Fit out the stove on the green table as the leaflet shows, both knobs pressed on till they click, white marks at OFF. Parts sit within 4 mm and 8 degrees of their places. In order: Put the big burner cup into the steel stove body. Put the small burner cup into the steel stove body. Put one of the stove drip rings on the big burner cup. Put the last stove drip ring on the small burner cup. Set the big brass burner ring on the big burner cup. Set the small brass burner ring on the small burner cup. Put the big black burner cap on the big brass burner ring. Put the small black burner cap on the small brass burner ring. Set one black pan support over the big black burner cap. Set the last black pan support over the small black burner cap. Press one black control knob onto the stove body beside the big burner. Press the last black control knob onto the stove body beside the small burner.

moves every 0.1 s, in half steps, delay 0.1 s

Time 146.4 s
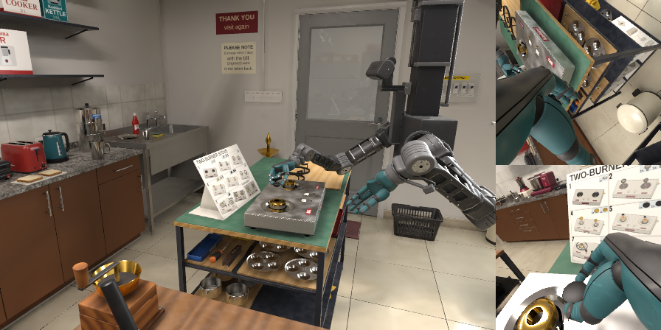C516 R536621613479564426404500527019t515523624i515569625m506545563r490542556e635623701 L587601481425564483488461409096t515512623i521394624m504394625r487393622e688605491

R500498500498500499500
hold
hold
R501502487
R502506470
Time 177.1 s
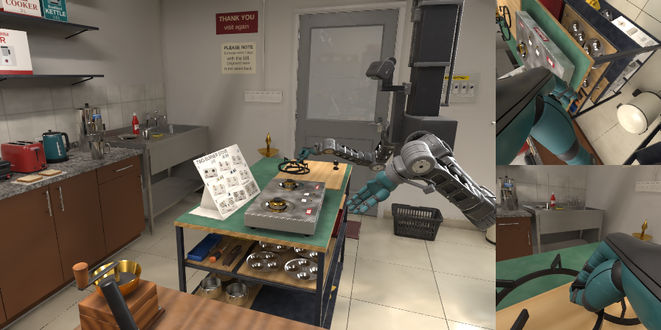C516 R580629747439579505468470590000t513541624i518549625m506546563r490543555e700631746 L587601481425564483488462409096t515512623i521394624m504394625r487393622e688605491

R470458424497474503500e462494503
R466454413497470503500e454496500
R464456406497468503500t508522491e446500494
R462460405497468503500e446502490
R463464403495468502500e443502486
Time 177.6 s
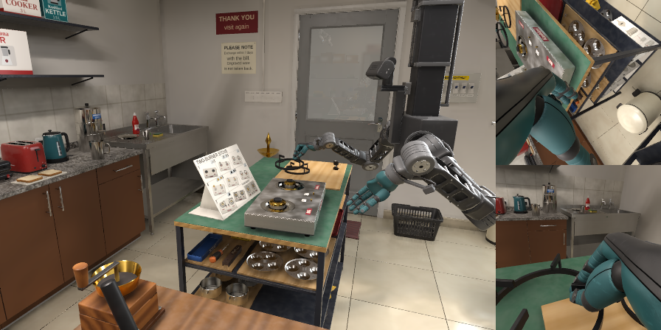C516 R572619726439578489448471580000t514541624i518549625m506546563r490543555e690630747 L587601481425564483488461409096t515512623i521394624m504394625r487393622e688605491

R461468403495468502500e440500483
R461472403495466502500
R462476401497466503500
R463480399497466503500
R461482398496466500500
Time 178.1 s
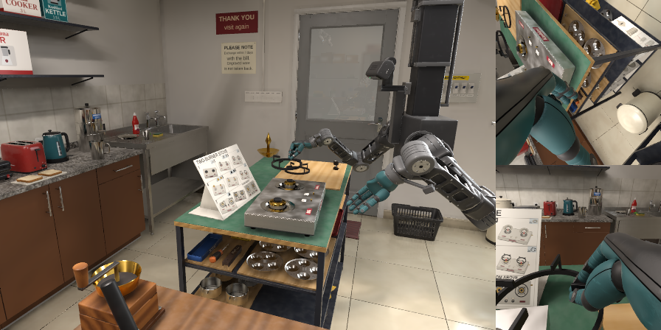C516 R562612699444577469427472562000t514541624i518549625m506546563r490543555e674631741 L587601481425564483488461409096t515512623i521394624m504394625r487393622e688605491

R460482400496466500500
R459482399496466500500t508522490i502484492
R459486399496466500500e439486465
R459486399494466499500
R460488400494466499500
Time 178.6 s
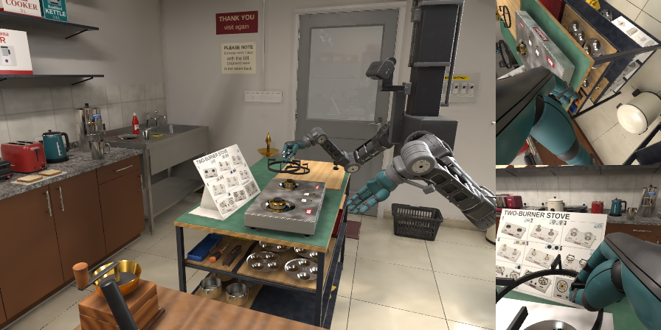C516 R550608669459577450410474534000t515541624i518549625m506546563r490543555e654628730 L587601481425564483488461409096t515512623i521394624m504394625r487393622e688605491

R459490397496466500500
R459494397496466500500
R457496398494468499500
R457500398494468499500
R458506397496466498500e448464445
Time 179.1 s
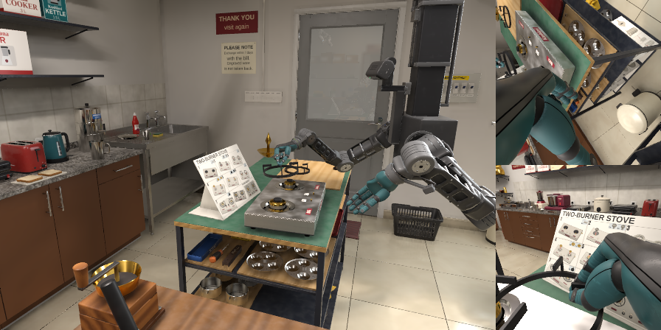C516 R541606644475575439403475509000t515541624i518549625m506546562r490543555e642624719 L587601481425564483488461409096t515512623i521394624m504394625r487393622e688605491

R458510397496466498500e446448455
R456514400496468498500t508522490m500499500e449448447
R458518406494470498500e456456431
R464522412494472498500
R471520426496478498500
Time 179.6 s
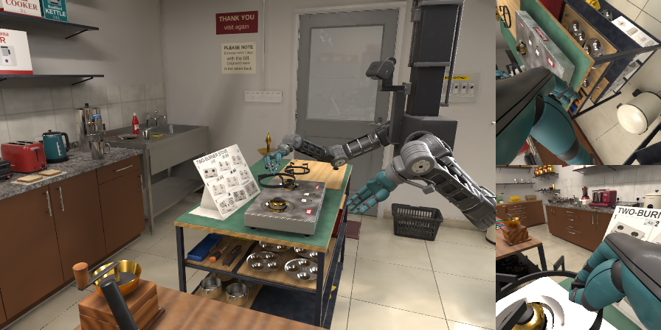C516 R530611614498574433405477477000t516541624i518549625m507545562r490543555e627610699 L587601481425564483488461409096t515512623i521394624m504394625r487393622e688605491

R477516447498484499500
R487508470498490499500e487476468
R493504491e492486492
hold
R499500502
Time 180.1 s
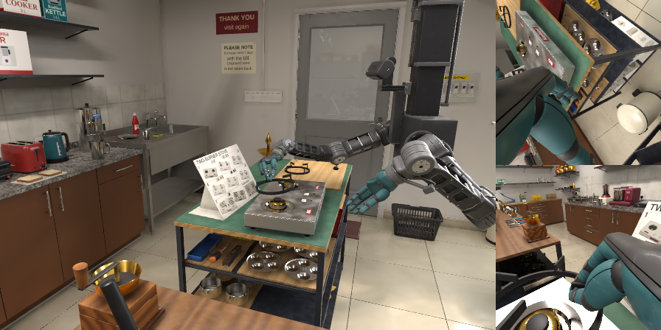C516 R527613607504574433408477469000t516541624i518549625m507545562r490543555e623605691 L587601481425564483488462409096t515512623i521394624m504394625r487393622e688605491

hold
R502502496497498501500
R504512491496496505500e499502506
R510524482496492509500e500504509
R512534477496488514500e505510504
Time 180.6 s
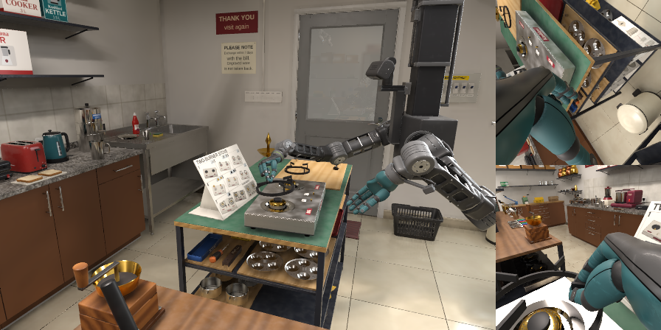C516 R528615605503573432409474468000t516541624i518549625m507545562r490543555e624606692 L587601481425564483488462408096t515512623i521394624m504394625r487393622e688605491

R511540479495490511500e507516499
R507542488497494507500e507516499
R504540495e504510502
R500540500e504506502
R499534502
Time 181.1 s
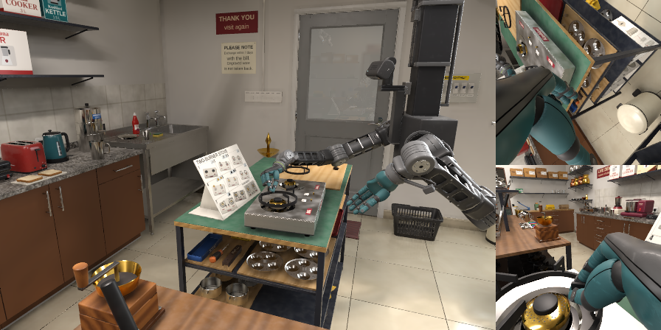C516 R530627601502573431413467463000t516541624i518549625m506545562r490543555e625609692 L587601481425564483488462408096t515512623i521394624m504394625r487393622e688605491

R500524500
R500518500
R499514502
R500510500
hold
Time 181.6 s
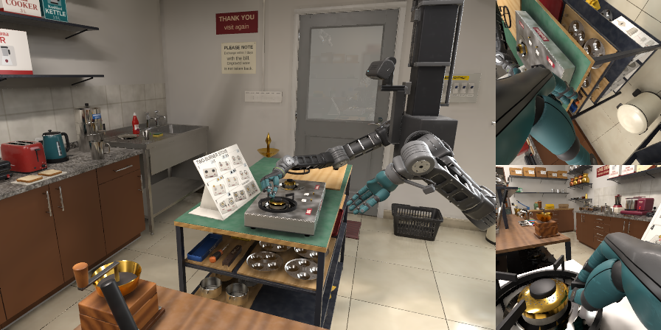C516 R530632601502572431413467463000t516541624i518549625m506545562r490543555e626611691 L587601481425564483488462408096t515512623i521394624m504394625r487393622e688605491

R500504500
hold
hold
R500500500
R500498500t506517493i501488495
Rt502506498i500496498
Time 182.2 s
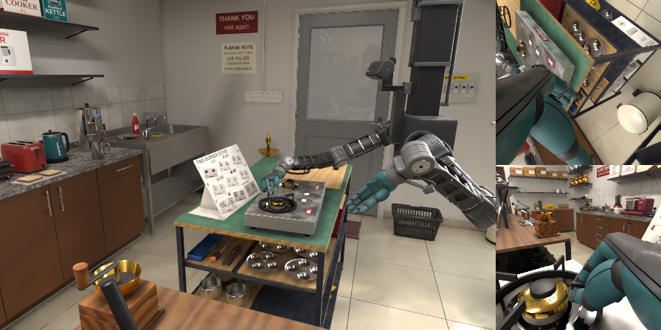C516 R530632601502573431413467463000t516541624i518549625m506545562r490543555e626611691 L587601481425564483488462408096t515512623i521394624m504394625r487393622e688605491

Rt500499500i501501500
Rt500497500i500503500
Rt500495500i500504500
Rt500493500i499508500m500500504r500498505
Rt500493500i499508500m500499504r500499505
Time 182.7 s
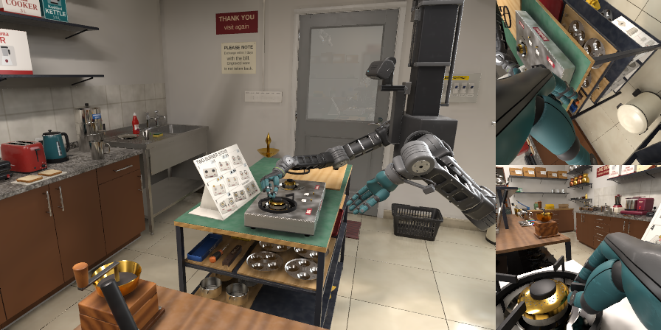C516 R530632601502572431413467463000t516537624i517553625m506545562r490543556e626611691 L587601481425564483488462408096t515512623i521394624m504394625r487393622e688605491

Rt500497501i499506501m500499508r500500506
R500498500t500495501i499508501m500499505r500499506
R500486500t500496500m500500505
R499472502i499505500m499500505r500499503
R494456513r500500502
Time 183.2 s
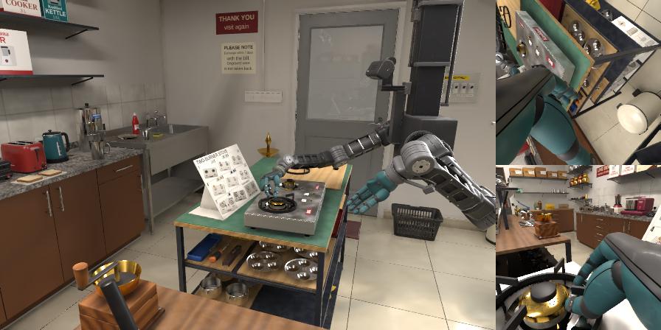C516 R530629601502572431413467463011t515528624i516565626m506544571r490540565e625610692 L587601481425564483488462409096t515512623i521394624m504394625r487393622e688605491

R490450528m500500503r500500501
R485450544
R483454549
R485462544
R491474531
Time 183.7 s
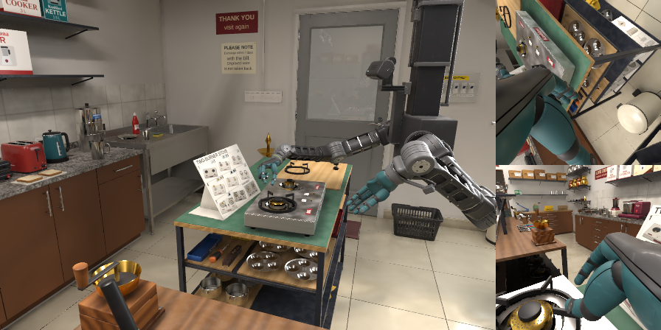C516 R527618611502572431413467463012t515528624i515566625m506544574r490541566e624606697 L587601481425564483488462408096t515512623i521394624m504394625r487393622e688605491

R495484515
R498494506
hold
R500502500
hold
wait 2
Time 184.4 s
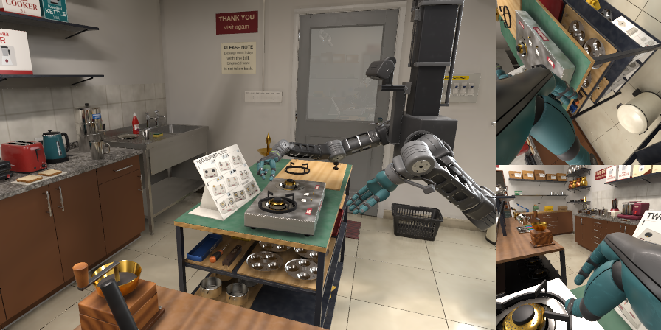C516 R526615614502572431413467463012t515528624i515567625m506544574r490541566e624604699 L587601481425564483488462408096t515512623i521394624m504394625r487393622e688605491

R500502500
hold
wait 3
Re504514486
Re507524475
R501500498e508526471
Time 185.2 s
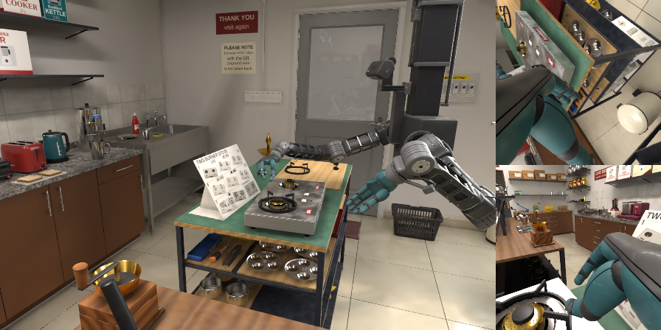C516 R526615614502572431413467463012t515528624i515567625m506544574r490541566e624605698 L587601481425564483488462408096t515512623i521394624m504394625r487393622e688605491

Re508524466
Re509522465
Re509520465
hold
Re502506486
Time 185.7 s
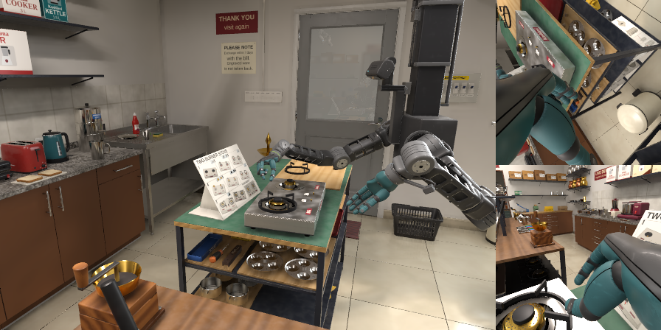C516 R526615614502572431413467463012t515528624i515567625m506544574r490541566e626612689 L587601481425564483488462409096t515512623i521394624m504394625r487393622e688605491

hold
hold
hold
R506498516502504501500e504510526
R515498535502510501500e513522551
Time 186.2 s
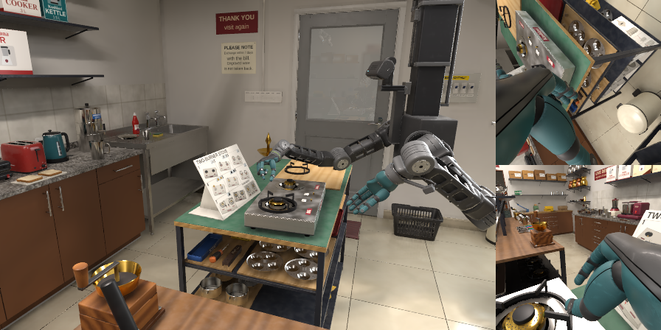C516 R526615615501573431413467464012t515528624i515567625m506544574r490541566e627613689 L587601481425564483488461409096t515512623i521394624m504394625r487393622e688605491

R527498559500516500500e526534577
R537496575500518500500e535540585
R543496588501522498500
R545496593501524498500
R547496597502526501500
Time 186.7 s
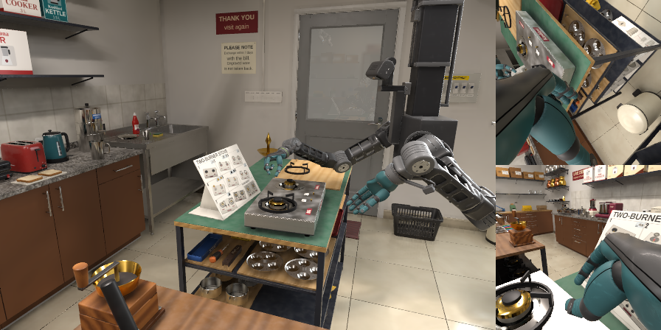C516 R534614632490573433408467478012t515528624i515567625m506544574r490541566e635621706 L587601481425564483488462408096t515512623i521394624m504394625r487393622e688605491

R547498599502526501500
R546500600501526498500
R544502600501526498500
R545502598503526499500
R545504598503524499500
